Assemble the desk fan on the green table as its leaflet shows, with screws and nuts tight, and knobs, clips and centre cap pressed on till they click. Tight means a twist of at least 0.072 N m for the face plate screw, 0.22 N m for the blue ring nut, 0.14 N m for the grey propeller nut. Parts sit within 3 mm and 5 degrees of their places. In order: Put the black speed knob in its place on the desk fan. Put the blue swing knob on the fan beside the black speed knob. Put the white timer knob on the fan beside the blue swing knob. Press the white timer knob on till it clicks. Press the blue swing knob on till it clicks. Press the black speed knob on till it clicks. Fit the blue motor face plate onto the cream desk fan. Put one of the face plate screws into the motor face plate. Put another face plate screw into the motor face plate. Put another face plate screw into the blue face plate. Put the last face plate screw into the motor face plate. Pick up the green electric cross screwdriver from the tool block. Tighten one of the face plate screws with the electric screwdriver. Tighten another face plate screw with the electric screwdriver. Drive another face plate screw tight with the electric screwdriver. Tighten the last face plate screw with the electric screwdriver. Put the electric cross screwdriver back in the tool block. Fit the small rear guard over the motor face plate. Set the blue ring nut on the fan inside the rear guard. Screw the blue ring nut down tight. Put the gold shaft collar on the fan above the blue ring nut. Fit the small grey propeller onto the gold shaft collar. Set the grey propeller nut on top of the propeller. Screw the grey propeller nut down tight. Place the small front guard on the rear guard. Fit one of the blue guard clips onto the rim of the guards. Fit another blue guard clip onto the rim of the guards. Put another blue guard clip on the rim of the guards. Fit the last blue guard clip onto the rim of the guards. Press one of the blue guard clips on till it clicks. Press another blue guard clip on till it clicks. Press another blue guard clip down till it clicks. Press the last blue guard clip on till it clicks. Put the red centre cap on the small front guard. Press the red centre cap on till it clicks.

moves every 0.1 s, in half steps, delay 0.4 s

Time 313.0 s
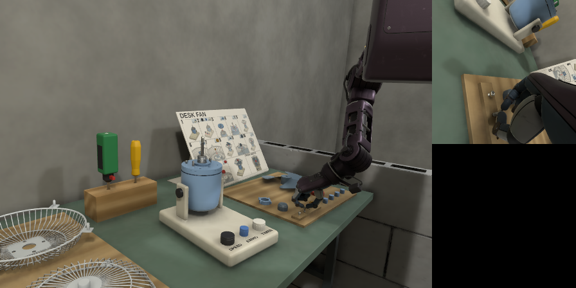C511 R572581450496596528401493510000t515530590i515547592m506536559r492534552l482533548e618489476

R406434464500480500500e449490513
R406434464500482500500e438490513
R405434465500482500500
R405434465500480500500
R405436465500480500500
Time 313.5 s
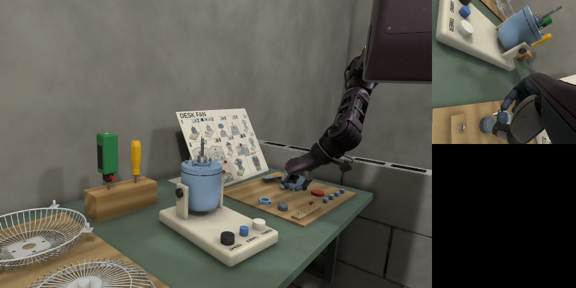C511 R557565445494596528400493500000t515530590i515547592m506536559r492534552l482533548e613484479

R406436464500480500500
R406434462500482500500e411472501
R406434462501482502500e409462500
R406434464501482502500
R406436464500480500500
